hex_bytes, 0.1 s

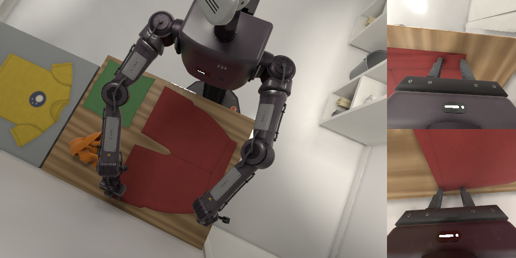R -383 1142 -104, -21 87 -45, 91 0 -42, 43. L 60 1145 -163, 0 100 0, -42 0 -91, 43. Base. Camera 2011, 0 98 19, 100 0 0

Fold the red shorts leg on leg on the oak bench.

80C7FC8188008008009B080180081E8008008009B9800800800
